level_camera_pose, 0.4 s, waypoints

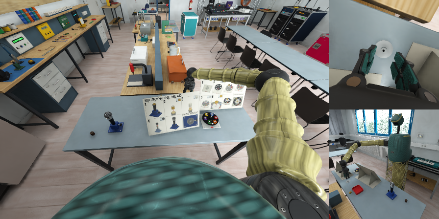R 218 711 780, 0 100 0, 100 0 6, 49. Base. Head -10 50. Camera 1656, 0 77 64, 100 0 0
R554678445500600500600500506049 B500500500 E500500

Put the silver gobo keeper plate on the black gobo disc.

R554683445500600500600500506033
